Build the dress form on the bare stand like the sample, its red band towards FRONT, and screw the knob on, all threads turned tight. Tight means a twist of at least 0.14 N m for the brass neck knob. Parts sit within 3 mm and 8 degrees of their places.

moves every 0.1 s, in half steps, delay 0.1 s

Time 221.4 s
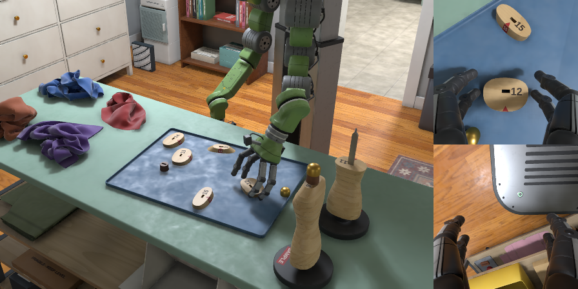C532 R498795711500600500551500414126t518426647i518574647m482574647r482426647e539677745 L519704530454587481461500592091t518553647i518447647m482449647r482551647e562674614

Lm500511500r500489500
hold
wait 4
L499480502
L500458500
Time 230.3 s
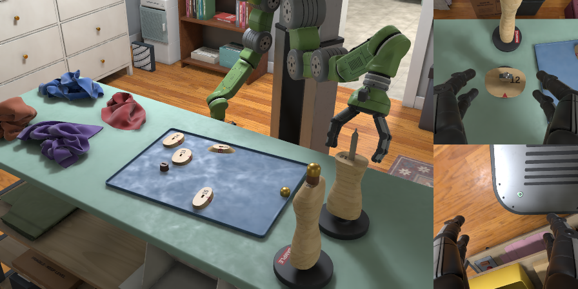C532 R498795711500600500551500414126t518426647i518574647m482574647r482426647e540678745 L580656500470587460420500559097t518557647i518444647m482444647r482556647e581640589

L459450478498518503500
L431456452498522503500
L419462448498522503500
L414466454495522504500
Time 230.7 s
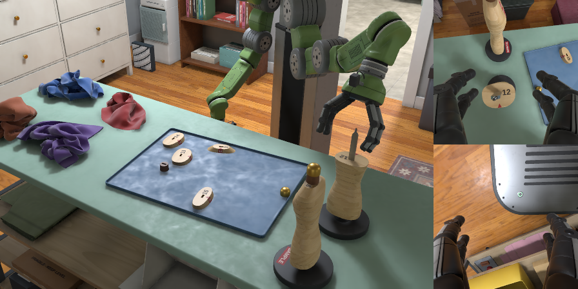C532 R498795711500600500551500414126t518426647i518574647m482574647r482426647e540678745 L570646495463585463429499570097t518557647i518444647m482444647r482556647e580632585

L411468462495524504500
L405472470495524504500e466474462
L401480477494524505500e466484466
L400486486495524506500e464490475
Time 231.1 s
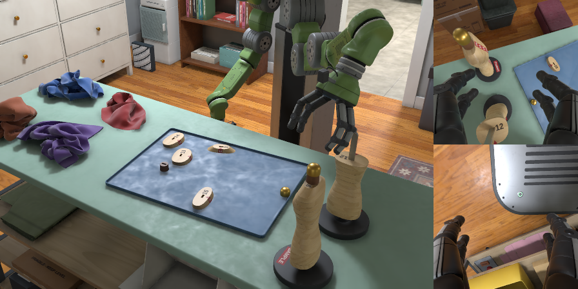C532 R498795711500600500551500414126t518426647i518574647m482574647r482426647e540678745 L550640486455584469442500582097t518557647i518444647m482444647r482556647e574624575

L398490495496522505500
L400498506496522505500
L401502517496522505500
L404506527496522505500
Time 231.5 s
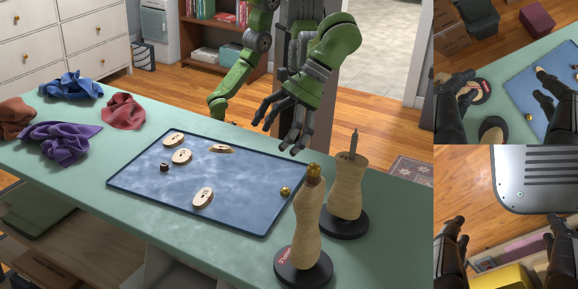C532 R498795711500600500551500414126t518426647i518574647m482574647r482426647e539677745 L528639486447581476458500591097t518557647i518444647m482444647r482556647e565621571

L405512535498522506500
L410516544498522506500
L415522551498520506500
L420524557499520504500e470538522
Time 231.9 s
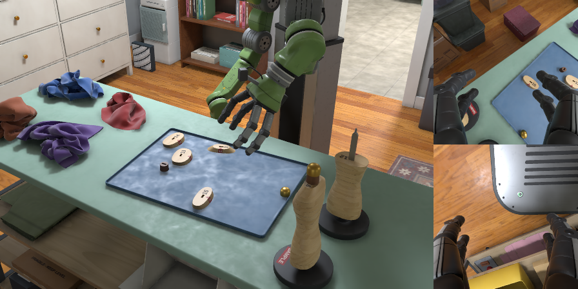C532 R497795711500600500551500414126t518426647i518574647m482574647r482426647e539677745 L507642494441579483473500596097t518557647i518444647m482444647r482556647e556625573

Re503502502 L427528565499520504500e472542524
L432530569499520504500
L437534572501520506500
L444538576502518504500
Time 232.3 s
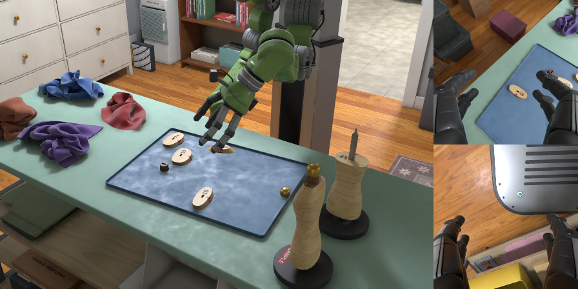C532 R497795711500600500551500414126t518426647i518574647m482574647r482426647e540678746 L490649508437577492488501599097t518557647i518444647m482444647r482556647e550634579

L449540579502518504500
L452542582502518504500
L457544583500518503500
L464546583500516503500
